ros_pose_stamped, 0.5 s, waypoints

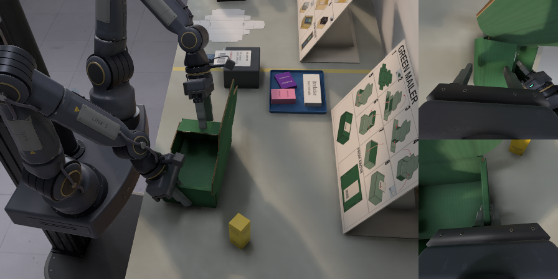R 378 -146 22, 51 1 -86, 2 -100 0, 9. L 383 73 87, 21 -50 -84, 1 -86 51, 72. Base. Camera 656 -811 1039, -19 64 -74, 97 22 -6
right_pose: {position: {x: 0.3785, y: -0.1463, z: 0.0216}, orientation: {x: -0.965, y: -0.009, z: -0.263, w: 0.004}}
right_gripper: {position: 0.0094}
left_pose: {position: {x: 0.3831, y: 0.0728, z: 0.0866}, orientation: {x: 0.959, y: 0.034, z: 0.099, w: 0.265}}
left_gripper: {position: 0.0718}
base: {forward: 0.0000, left: 0.0000, turn_left: 0.000}

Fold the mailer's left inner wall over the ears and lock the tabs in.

right_pose: {position: {x: 0.3815, y: -0.1481, z: 0.0181}, orientation: {x: -0.962, y: -0.007, z: -0.275, w: 0.003}}
right_gripper: {position: 0.0084}
left_pose: {position: {x: 0.3811, y: 0.0511, z: 0.0582}, orientation: {x: 0.980, y: 0.027, z: 0.169, w: 0.103}}
left_gripper: {position: 0.0507}
base: {forward: 0.0000, left: -0.0001, turn_left: 0.000}
